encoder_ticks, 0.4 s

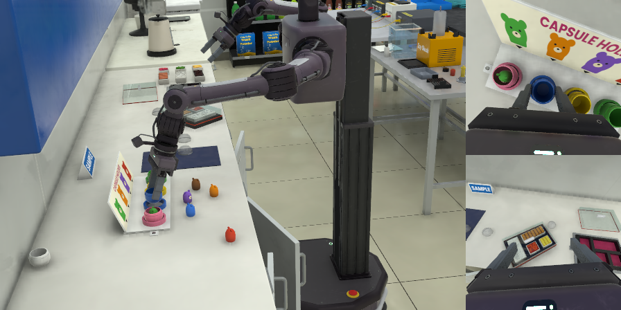R joints 82 122 -58 144 -55 5 -73, 404 -370 1109, 75 8 -66, 21 -97 11, 110. L joints 98 62 -105 71 -65 -3 -64, 605 487 915, 33 10 -94, 29 -96 0, 48. Torso joints 699. Base. Camera 450 2042 1664, -5 -92 -39, -100 8 -6
2985,3439,1389,3683,1421,2107,1222,110,3158,2758,851,2858,1313,2015,1320,48,699,0,0,2048

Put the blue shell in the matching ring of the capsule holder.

2985,3439,1389,3683,1421,2107,1222,110,3140,2756,849,2855,1332,2014,1320,43,699,0,0,2048
